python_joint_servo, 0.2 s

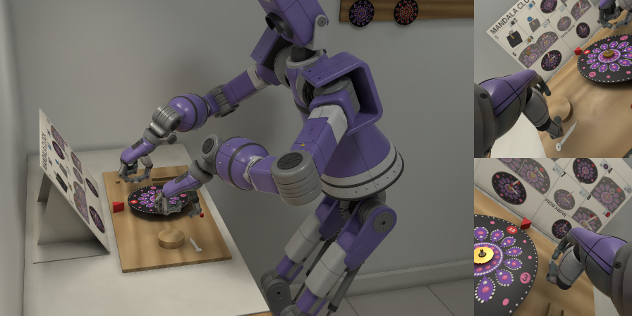R joints 55 45 -45 110 27 -72 47, 521 -191 44, 0 0 -100, 100 2 0, 2, tips 17 33 107, 18 58 108, 7 44 67, -10 42 60. L joints 90 54 -89 127 33 -67 67, 449 119 86, 0 0 -100, -96 27 0, 33, tips 16 -12 113, 16 -76 109, 6 -44 74, -10 -40 66. Torso joints 442. Base. Camera 727 1611 921, -26 -88 -40, -96 27 3
right.servo_j([0.964, 0.781, -0.779, 1.918, 0.463, -1.258, 0.817])
right.gripper.move(0.002)
right.move_thumb(0.017, 0.033, 0.107)
right.move_index(0.018, 0.058, 0.108)
right.move_middle(0.007, 0.044, 0.067)
right.move_ring(-0.010, 0.042, 0.060)
left.servo_j([1.574, 0.947, -1.547, 2.224, 0.584, -1.165, 1.176])
left.gripper.move(0.033)
left.move_thumb(0.016, -0.012, 0.113)
left.move_index(0.016, -0.076, 0.109)
left.move_middle(0.006, -0.044, 0.074)
left.move_ring(-0.010, -0.040, 0.066)
torso.move(0.442)
base.move(0.000, 0.000, 0.000)

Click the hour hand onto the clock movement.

right.servo_j([0.986, 0.707, -0.806, 2.034, 0.406, -1.425, 0.889])
right.gripper.move(0.000)
right.move_thumb(0.017, 0.041, 0.103)
right.move_index(0.019, 0.050, 0.104)
right.move_middle(0.007, 0.045, 0.066)
right.move_ring(-0.010, 0.043, 0.058)
left.gripper.move(0.018)
left.move_thumb(0.017, -0.024, 0.106)
left.move_index(0.017, -0.067, 0.108)
left.move_ring(-0.010, -0.040, 0.065)
